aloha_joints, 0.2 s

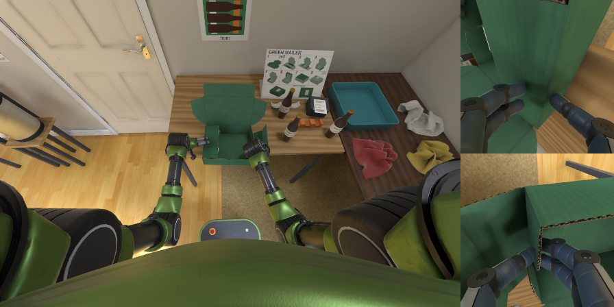R joints -16 -2 96 -34 -83 -61, 527 -130 66, 42 17 -89, 0 98 19, 0, tips 0 -8 144, 12 6 146, -12 5 146. L joints -3 2 93 -3 -73 -71, 581 138 91, 45 -60 -66, 4 75 -66, 30, tips 0 24 145, 12 -22 146, -12 -23 147. Torso joints 725. Base. Camera 95 26 912, 45 -3 -89, -4 -100 2
[-0.049, 0.036, 1.621, -0.057, -1.273, -1.240, 0.24, 0.000, 0.024, 0.145, 0.012, -0.022, 0.146, -0.012, -0.023, 0.147, -0.287, -0.043, 1.676, -0.597, -1.443, -1.068, 0.00, 0.000, -0.008, 0.144, 0.012, 0.006, 0.146, -0.012, 0.005, 0.146, 0.725, 0.000, 0.000, 0.000]

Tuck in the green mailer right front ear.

[-0.073, 0.046, 1.618, -0.109, -1.295, -1.231, 0.23, 0.000, 0.024, 0.145, 0.012, -0.020, 0.147, -0.012, -0.023, 0.146, -0.288, -0.042, 1.673, -0.597, -1.446, -1.065, 0.00, 0.000, 0.020, 0.126, 0.012, -0.016, 0.133, -0.012, -0.020, 0.132, 0.725, 0.000, 0.000, 0.000]
